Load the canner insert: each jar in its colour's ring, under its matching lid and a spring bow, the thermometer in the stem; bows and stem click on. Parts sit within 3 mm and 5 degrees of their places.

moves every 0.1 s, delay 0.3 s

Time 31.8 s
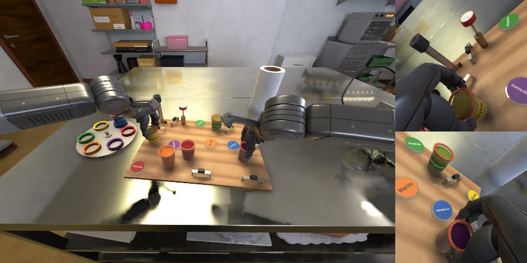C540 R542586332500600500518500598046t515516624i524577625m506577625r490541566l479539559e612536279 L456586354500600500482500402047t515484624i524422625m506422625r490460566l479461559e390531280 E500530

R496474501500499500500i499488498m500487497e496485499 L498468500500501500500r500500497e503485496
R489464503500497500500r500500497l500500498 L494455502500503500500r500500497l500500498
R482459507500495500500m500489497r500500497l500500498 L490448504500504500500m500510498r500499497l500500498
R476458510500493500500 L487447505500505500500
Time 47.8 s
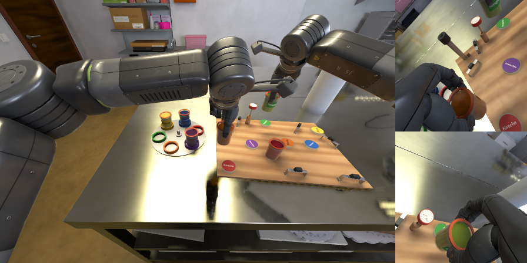C540 R566557372500600500542500591042t515519624i524576625m506576625r490541557l478541551e600527285 L516564334501600500480500402042t515481624i524425625m507423625r490458556l478458551e432526299 E500530

R444489492500486500500e476491509 L448478508500502501500e460499485
R443492492500486500500e474492510 L448476508e463501483
R443498492500486500500 L447478507e464502483
R443501493500486500500 L447477508500501500500
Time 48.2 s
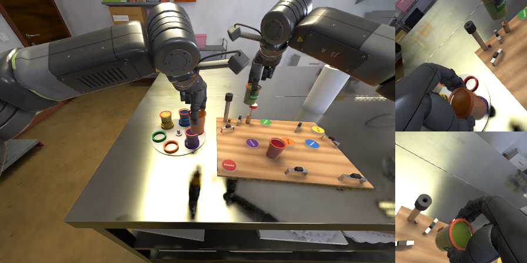C540 R544550369501600500523500597042t514519624i524576625m506576625r490542556l478542551e591522289 L495555338500600500478500402042t515481624i524425625m507423625r490457556l478458551e415525293 E500530

R443503492500486501500 L448477508
R445509492500486501500 L448478508500501500500
R446513492500486501500 L448477508
R448519493500486500500t502520495 L448476508500501500500e479501483
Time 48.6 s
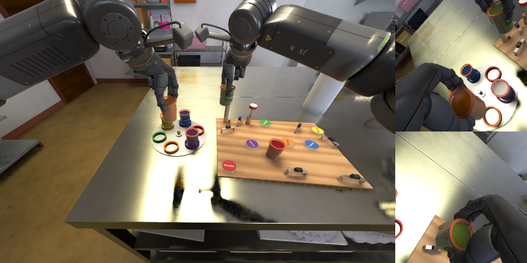C540 R521551367501600500503500600042t514519624i524576625m506576625r490543556l478542551e580521293 L474546341501600500477500403042t515481624i524425625m507423625r490457556l478458551e401526286 E500530

R450522493501487500500 L449477508e483498484
R450525493501488501500 L449477508500501501500
R452525493500488501500 L452479507500501501500
R452525493500487500500 L459480506500501500500
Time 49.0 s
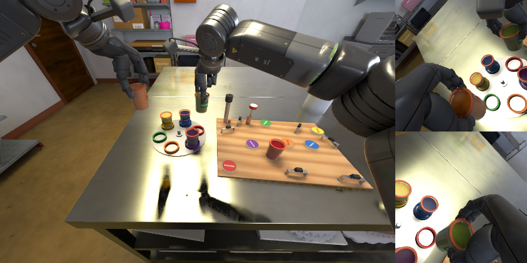C540 R499558364501600500483500599042t515519624i524575625m506576625r490543556l478542551e569525298 L452537345501600500475500403042t515481624i524425625m507423625r490457556l478458551e391527279 E500530

R451525493500487500500 L469484504
R451525492500487501500 L481490502
R453525492500488501500
R460521493501490501500 L500497499
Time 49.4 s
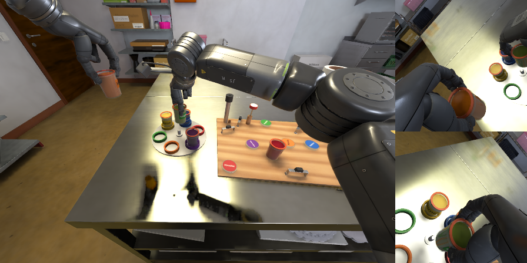C540 R479569362501600500466500594042t515519624i524575625m506576625r490543556l478542551e556531301 L435530348501600499474499403042t515481624i524425625m507423625r490457556l478458551e388527276 E500530

R470515495501492500500
R482508497501495500500
R493502498
hold
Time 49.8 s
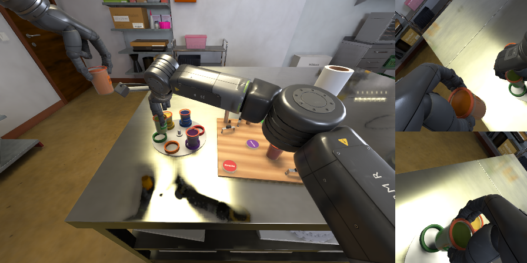C540 R462579360501600500453500588042t515519624i524575625m506576625r490543556l478542551e544537301 L433529349501600499474499403042t515481624i524425625m507423625r490457556l478458551e388526275 E500530

hold
Rt503520496
hold
hold
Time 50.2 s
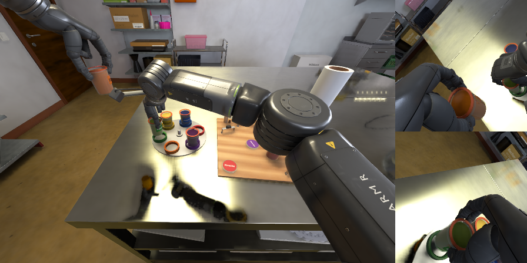C540 R459580360501600500451500587042t515519624i524575625m506576625r490543556l478542551e542538301 L433529349500600499474499403042t515481624i524425625m507423625r490457556l478458551e388526275 E500530

hold
R503499498 L503499498
hold
L502498498
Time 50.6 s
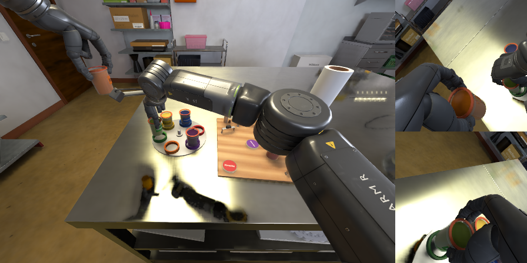C540 R459580360501600500451500587042t516519624i524575625m506576625r490543556l478542551e542538301 L433530349500600499474499403042t515481624i524425625m507423625r490457556l478458551e388526275 E500530

Rt500521495m500490497
hold
R501498498
hold
R503499498501500500500
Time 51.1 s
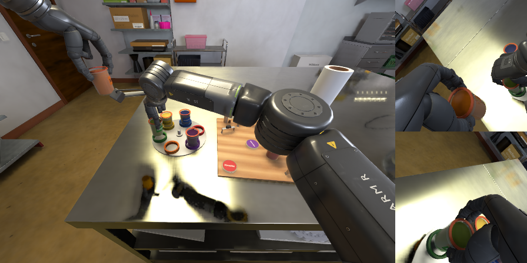C540 R460580360500600501451500587042t516519624i524575625m506576625r490543556l478542551e542538301 L433530349500600499474499403042t515481624i524425625m507423625r490457556l478458551e388526275 E500530

R503501497502500499500
R503502497502500499500
R502504497
R502508499
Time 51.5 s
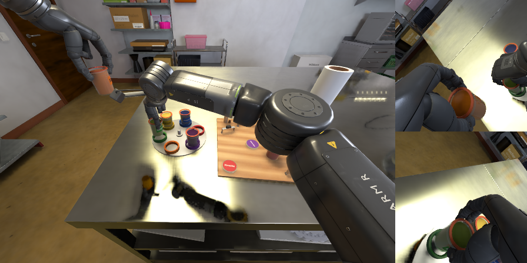C540 R460580360501600501451499587041t515519624i524575625m506576625r490543556l478542551e543537301 L433530349501600499474499403042t515481624i524425625m507423625r490457556l478458551e388526275 E500530

R501511499
R501510499
R501506498
R501501498501500500500
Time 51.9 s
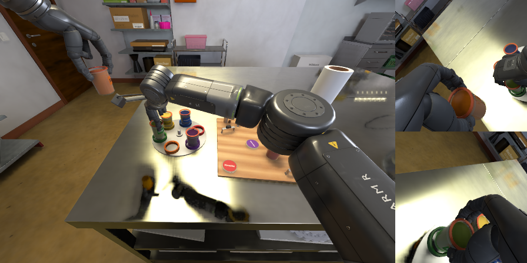C540 R461583359502600503451499587041t515519624i524575625m506576625r490543556l478542551e544539302 L433530349500600499474499403042t515481624i524425625m507423625r490457556l478458551e388527275 E500530

hold
hold
R501499499t500512498i499493499m500494498
Rt500502500i500499500m500499500
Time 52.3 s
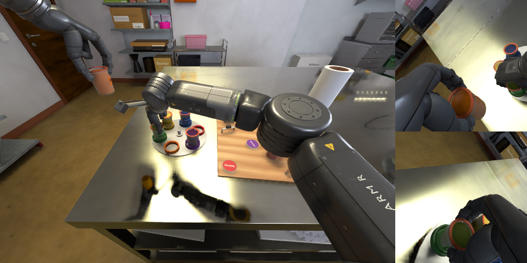C540 R461586359502600503451498587041t515519624i524575625m506576625r490543556l478542551e544540302 L433530349500600499474499403042t515481624i524425625m507423625r490457556l478458551e388526275 E500530

Rt500499500i500501500m500501500
Rt500499500i500502500m500501500
R501498499t500499500i500502500m500502500
Rt500498500i500502500m500502500
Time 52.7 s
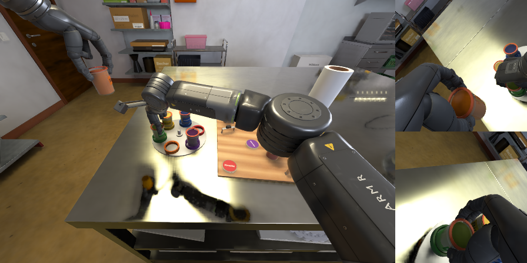C540 R461586359502600503451498587045t515517624i524577625m506577625r490543556l478542551e544540302 L433530349500600499474499403042t515481624i524425625m507423625r490457556l478458551e388526275 E500530

R501497499t500492500i500507500m500508500r500499502l500499501
R501495498r500499504l501497503
R501489498i499504500m500504500r500497505l501498505
R503482498r500499506l500499503
R509474498500502500500l500500502
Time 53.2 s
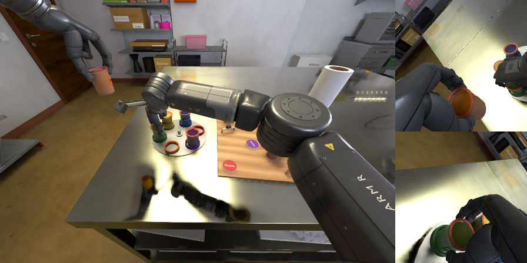C540 R461586359502600503451498587058t515511624i524584625m507584625r490542558l478540552e544540302 L433530349500600499474499403042t515481624i524425625m507423625r490457556l478458551e388527275 E500530

R519472495500504500500r500501503l500500502
R535480492500507500500r500500502
R548491489500510501500r500500502l501500502
R556498488499513501500
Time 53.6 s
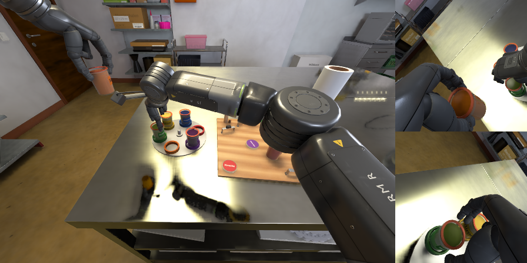C540 R464577359502600503453498589061t515509624i523584625m507585625r490541564l478539556e547535301 L433530349501600499474499403042t515481624i524425625m507423625r490457556l478458551e388527275 E500530

R557500487499513501500l500500502
R556500487499513500500 Lt502479496m499511498
R555500487499512500500l500500501
R555500487499513500500
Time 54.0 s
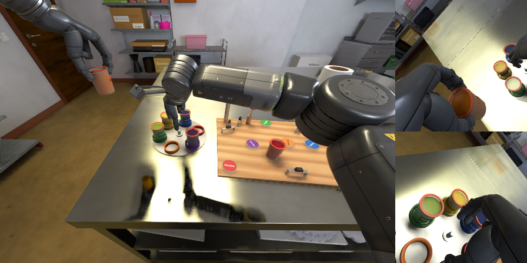C540 R484575354501600503468498595061t515509624i523584625m507585625r490541566l479539559e566531300 L433530349500600499474499403042t515481624i524425625m507423625r490457556l478458551e388527275 E500530

R556500487500513500500
R556499487500513500500
R556499487499512500500
R555499487499512500500
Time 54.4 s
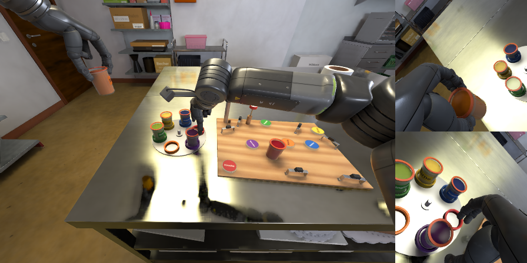C540 R506575349501600502486498599061t515509624i523584625m507585625r490541566l479539559e585530295 L433530349501600499474499403042t516481624i523425625m506424625r490457556l478458551e388527275 E500530

R556500487499513500500
R556500487499513500500
R556499488499513500500e533502473
R556499487499512500500
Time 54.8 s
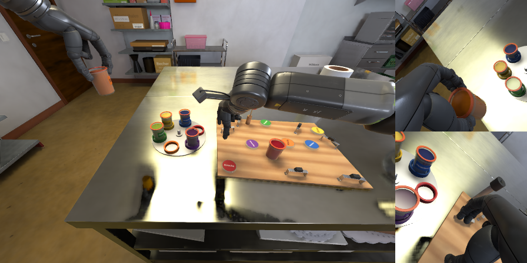C540 R529576344500600502504498600061t515509624i523584625m507585625r490541566l479539559e601531287 L433530349501600499474499403042t516481624i523425625m506424625r490457556l478458551e388527275 E500530

R555500487499512500500
R553500488500512500500
R550499489500512500500
R541499490499510500500
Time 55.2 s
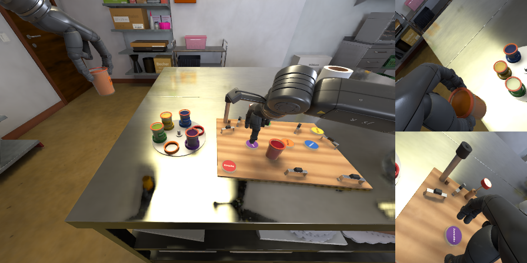C540 R551576339500600501521499598061t515509624i523584625m507585625r490541566l479539559e615533275 L433530349500600499474499403042t516481624i523425625m506424625r490457556l478458551e387527276 E500530

R529499492499507499500
R514499496
hold
R500499499500500500500
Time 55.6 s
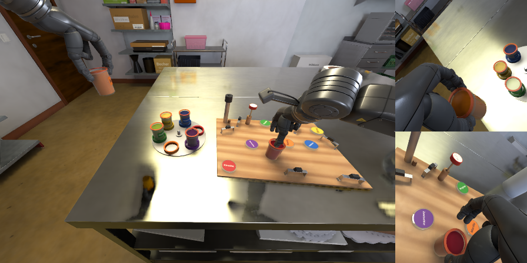C540 R568576335500600500535500594061t515509624i523584625m507585625r490541566l479539559e623537265 L433530349500600499474499403042t516481624i523425625m506424625r490457556l478458551e387527276 E500530

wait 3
Lt500479495
R499499500
hold
hold
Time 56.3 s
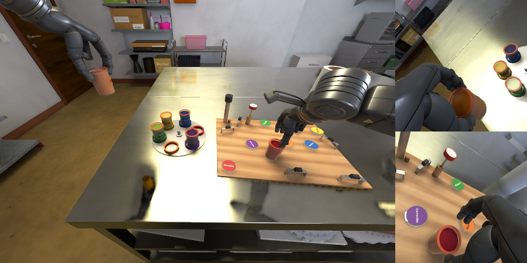C540 R569576335500600500535500594061t515509624i523584625m507585625r490541566l479539559e624537264 L433530349500600499474499403042t516481624i523425625m506424625r490457556l478458551e387527276 E500530

hold
R499505498
R499511497
R500516498
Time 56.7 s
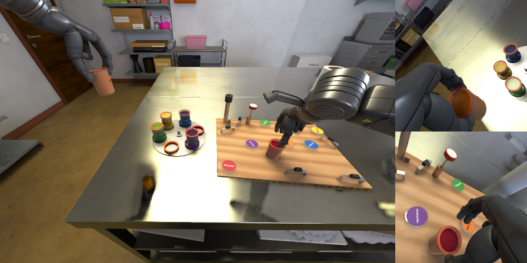C540 R569576335500600500535500594061t515509624i523584625m507585625r490541566l479539559e624537265 L433530349500600499474499403042t515481624i523425625m506423625r490457556l478458551e387527276 E500530

R500516499
R500515499
R500513499e501502500
R500507499
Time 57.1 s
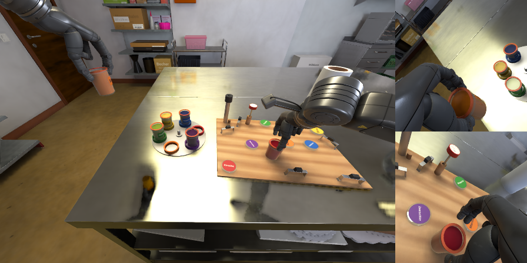C540 R569581335500600500535500594061t515509624i523584625m507585625r490541566l479539559e624539265 L433530349500600499474499403042t515481624i523425625m506423625r490457556l478458551e387527276 E500530

R500502499
hold
hold
hold
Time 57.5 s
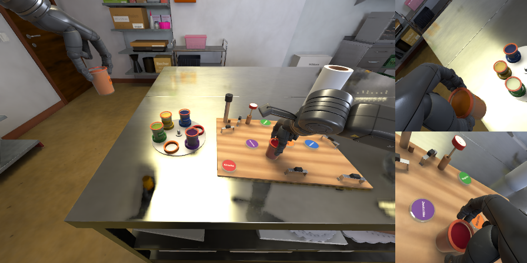C540 R569586335500600500535500594061t515509624i523584625m507585625r490541566l479539559e624539264 L433529349500600499474499403042t515481624i523425625m506423625r490457556l478458551e387527276 E500530

Rt500507500i500494500m500494500
Rt500512500i500489500m500489500
Rt500507500i500492500m500492500
Rt500506500i500498500m500498500
Rt501513498i500496499m500496498r500500497l500500498
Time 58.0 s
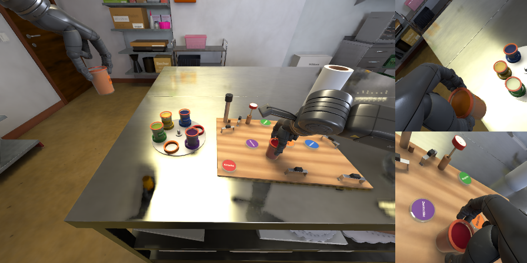C540 R569586335500600500535500594050t515515624i523579625m506579625r490541566l479539559e624540264 L433529349500600499474499403042t515481624i523425625m506423625r490457556l478458551e387527276 E500530

Rt501521496i499492499m499492498l501500497
R500493499m499491497r500500497 L504502498
R499484499t501520496i499489498m500488497r500500497l501501497 L511510497500501500500
R491477504500497500500i499488498r500500497 L520520497500502501500e498505500
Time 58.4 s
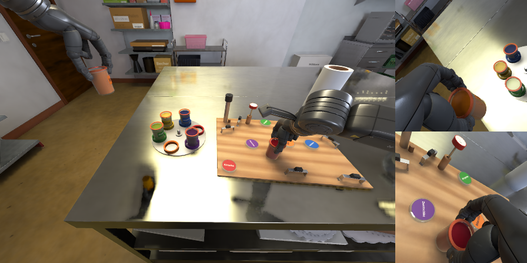C540 R569586335500600500535500594043t515519624i524576625m506578625r490541564l479539558e624540264 L433529349500600499474499403042t515481624i523425625m506423625r490457556l478458551e387527276 E500530

R477476511500491500500r500500497l500500498 L529529496e499509503
R464480518500487500500r500500497l500500498 L535536495501502500500t502479496m500511497e501512507
R456487522500484500500 L538540495500502500500e503513509
R452491523501483500500r500501498l500501498 L538540495500503500500
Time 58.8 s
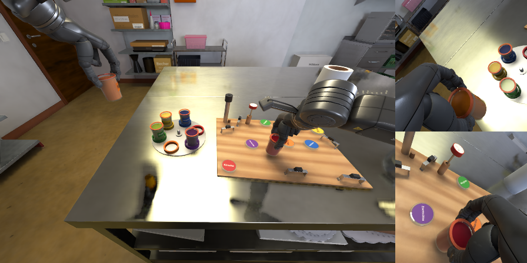C540 R565579337500600500531500595041t515520624i524575625m507577625r490540560l479540555e622537267 L440537348499600499472499404042t514481624i523425625m506423625r490457556l478458551e387529277 E500530

R452494522501483500500 L538539495500503501500
R453495522501483500500 L539539495
R452497523500483501500r499501498l500501499 L540539494501502500500
R453500523500483501500 L538539495501502500500
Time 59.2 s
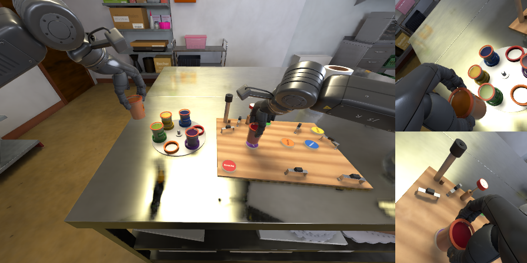C540 R544575348501600500505500600041t515519624i524575625m507576625r491541558l479541552e611533279 L458556346498600499469499405042t515481624i523425625m506423625r490457556l478458551e389534280 E500530

R453501523501482501500 L535539495500503500500
R453503523501483500500 L527535496e512511512
R453505523501483500500 L516529497e507509507
R454505522501483500500 L506518498
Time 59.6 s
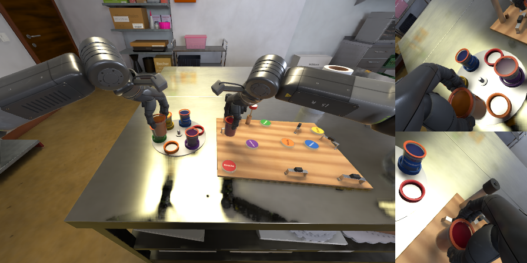C540 R527576356500600500483500599041t515519624i524575625m507576625r490542556l478541551e598534289 L471571345498600500466499406042t515481624i523425625m506423625r490457556l478458551e395540287 E500530

R456506521501484501500 L501508498
R462505518501487501500 L500500498
R472504514501490501500
R484501508501493500500
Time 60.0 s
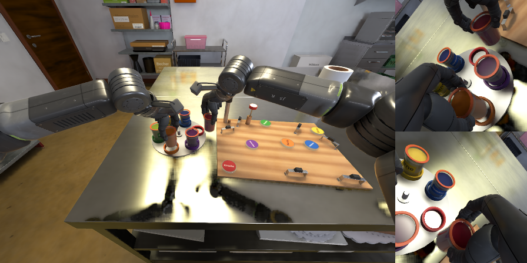C540 R508579366501600500460500592041t515519624i524575625m507576625r490542556l478541551e582537298 L476581344498600500465499406042t515481624i523425625m506423625r490457556l478458551e396543289 E500530

R494500503
hold
R501498498
hold
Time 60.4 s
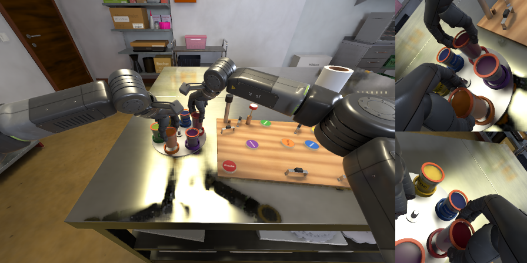C540 R500580371501600500451500587041t515520624i524575625m507576625r490542556l478541551e574539301 L476580344498600500465499406042t515481624i523425625m506423625r490457556l478458551e396543288 E500530

hold
hold
R501500498501500501500 L500500500501500501500
R502502497502500501500 L500502500502500502500
R502507497 L500506499
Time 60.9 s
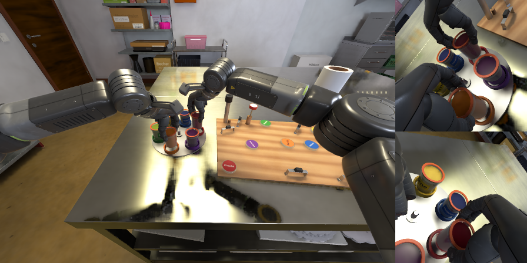C540 R500580370500600501451500587041t515519624i524575625m507576625r490542556l478541551e574539301 L476580344498600500465499406042t515481624i523425625m506423625r490457556l478458551e396543288 E500530

R502509498 L500509499501500501500
R501511499 L500511499
R501510499 L500511499
R500506498 L501506499
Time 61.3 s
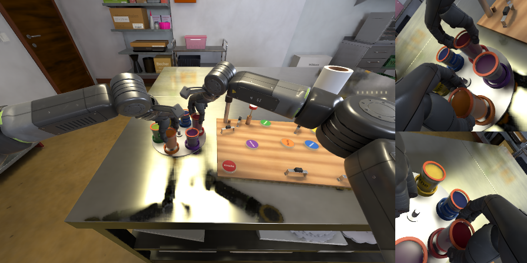C540 R500584370500600502451498587041t515519624i524575625m507576625r490542556l478541551e576541301 L475584344496600502465500406042t515481624i523425625m506423625r490457556l478458551e396544289 E500530

R501501498 L501501499
hold
hold
hold
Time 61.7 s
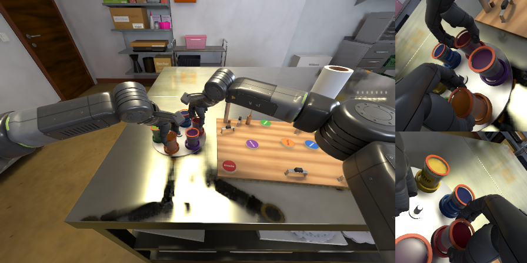C540 R500586370500600502451498587041t515520624i524575625m507576625r490542556l478541551e576542301 L475586344496600502465500406042t515481624i523425625m506424625r490457556l478458551e396546289 E500530

R500499499t501510498i500495499m500495499 L500500499t501489498i500505499m500506498
R500500499t500499500i500499500m500499500 Lt500501500i500501500m500501500
Ri500501500m500501500 Li500499500m500499500
R501499499t500499500i500502500m500502500 L501499499t500501500i500498500m500498500
R501498499t500499500i500503500m500503500 L501498499t500501500i500497500m500497500
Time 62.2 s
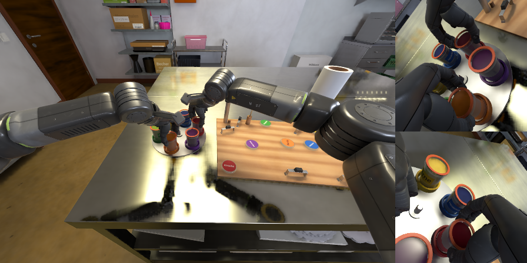C540 R500587370499600502451498587043t515518624i524575625m507577625r490542556l478541551e576543301 L475587345496600502465500406043t515482624i524424625m506423625r490457556l478458551e396546289 E500530

Rt500498500i500503500m500503500 Lt500502500i500497500m500497500
R500497499t500492500i500507500m500507500r500500503l500499502 L500497499t500508500i500493500m500493500r500500503l500501503
R500495499m500505500r500499504l501498505 L500496499m500495500r500501503
R500489499r500498507l500499504 L500490499t500505500r500502507l501502506
R502482498 L502483499r500501504
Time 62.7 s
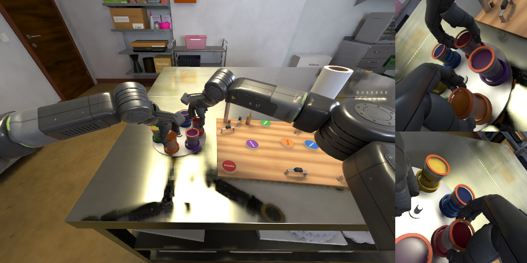C540 R500586370500600502451498587049t515516624i524579625m507581625r490542556l478541551e576542301 L475586345496600502465500406050t515485624i524421625m506420625r490457556l478458551e396546289 E500530

R506472497500501500500r500500504l500500502 L506474496500502500500l500500503
R512465495500503500500r500500502 L513471493500504500500r500500502l500500502
R525465490500507500500r500500502e516478490 L527479487499508500500e516487509
R537468485500511500500l501500502 L541490482499511500500r500500502l501501502e522492513
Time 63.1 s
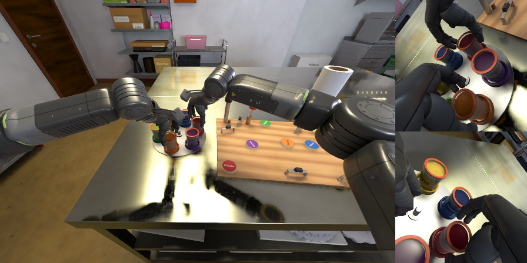C540 R501582370500600502451498587060t515509624i524584625m507585625r490540563l478540556e576539300 L476582344496600502465500406061t515491624i524416625m506415625r490459562l479460557e397543289 E500530

R546470483500513500500r500500501 L549498478499513500500r500500502e526495515
R547472483499513500500 L551500478499514499500e528498515
R548476484499513500500l500499501 L550504478499514499500e529501515
R549480487499514500500 L548508478499514498500e529504514
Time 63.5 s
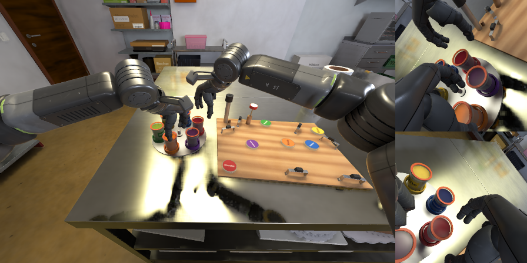C540 R512568366500600503461498592061t515509624i524584625m507585625r490540565l478540558e586531295 L487575339497600501454499411061t515491624i524415625m506415625r490459564l479461559e405539293 E500530

R551488493499515500500 L545514479499513498500
R553494500500516500500 L543519480499513499500
R553499508499517500500 L541523481500512499500
R551499515499516500500 L537523483500511499500
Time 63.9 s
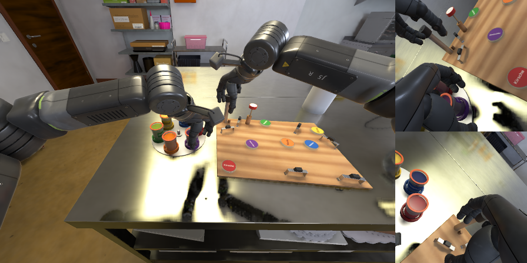C540 R531559360500600502480498598061t515509624i524584625m507585625r490540566l478539559e599527286 L507578330498600500438499422061t515491624i524415625m506415625r490459565l479461559e416540299 E500530

R549502520500516499500 L528519486500509499500
R547507522500516499500 L519514490500506499500
R543517523500515499500 L509507495
R538527523500513500500
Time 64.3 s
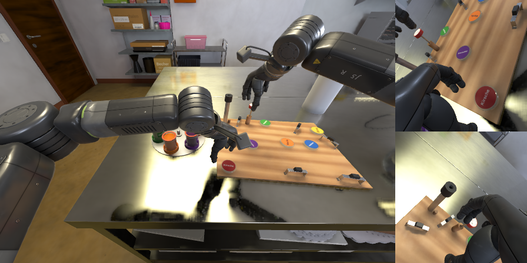C540 R552559364499600501503499600061t515509624i524584625m507585625r490540566l478539559e605529282 L523587323499600499426499433061t515491624i524415625m506415625r490459565l479461559e427545303 E500530

R530536521500510500500
R525542519500509499500
R520543518500508499500
R518541517500507500500
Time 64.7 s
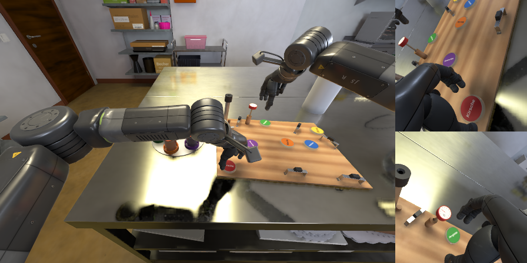C540 R570568374499600500523500597061t515509624i524584625m507585625r490540566l478539559e606534283 L527590321499600500423499436061t515491624i524415625m506415625r490459565l479461559e429547303 E500530

R515533513501505500500
R510522508501504500500
R505510503
hold
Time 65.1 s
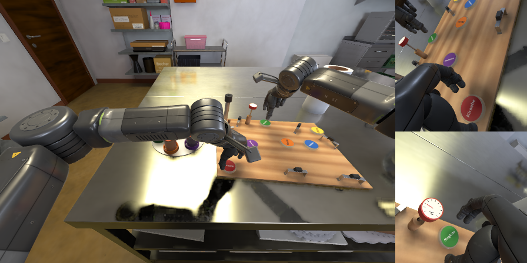C540 R579585381500600499533501594061t515509624i524584625m507585625r490540566l478539559e605542286 L527590321500600500423499436061t515491624i524415625m506415625r490459565l479461559e429547303 E500530

hold
hold
hold
hold
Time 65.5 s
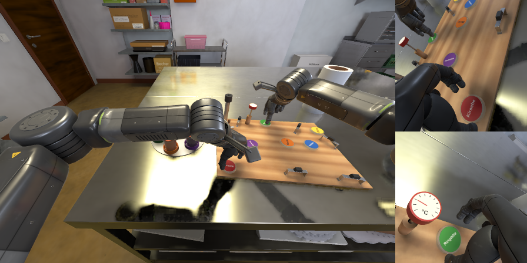C540 R581590383500600500535500594061t515509624i524584625m507585625r490540566l478539559e605543287 L527590321500600500423499436061t515491624i524415625m506415625r490459565l479461559e429547303 E500530

R498498500 L498499499
hold
R498498499
hold
L499499499
hold
R499502499 L499503499
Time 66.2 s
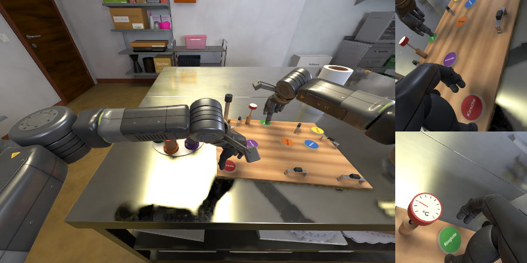C540 R581590383500600500535500594061t515509624i524584625m507585625r490540566l478539559e604543287 L527590321500600500423499436061t515491624i524415625m506415625r490459565l479461559e429547303 E500530

R499509499 L499510499
R499516498 L500515499e500507501
R499517498e499505501 L500517499e500507501
R499512499 L499513499
R499504499
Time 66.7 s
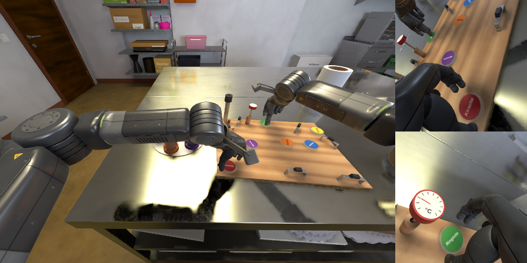C540 R581593383500600500535500594061t515509624i524584625m507585625r490540566l478539559e605545287 L527594321500600499423499436061t515491624i524415625m506415625r490459565l479461559e429549303 E500530

hold
hold
hold
Rt500507500i500494500m500495500 Lt500495500i500506500m500506500
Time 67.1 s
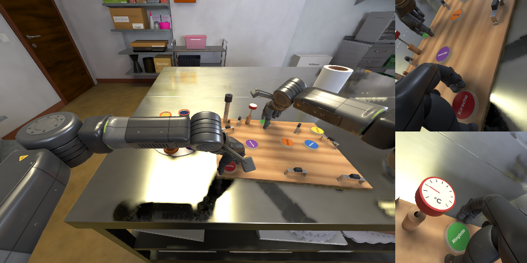C540 R581597383500600500535500594061t515509624i524584625m507585625r490540566l478539559e605545287 L527597322500600500423499436061t515491624i524415625m506415625r490459565l479461559e429550304 E500530

Rt500512500i500488500m500489500 Lt500489500i500512500m500511500
Rt500507500i500493500m500492500 Lt500488500m500511500
Rt500504500i499499500m500499500 Lt500497499i500501500m500501499
Rt501511499i499498500m499499499r500501498l501501498 Lt501491499i499501500m500502499r500500499l500499498
Rt501518497i499494499m499495498r500500497 Lt501484497i499505499m500506498r500500497l501500497
R499493499i499492499m500493498r500500497l501501497 L499493499t501484498i499507499m500508498l501500497
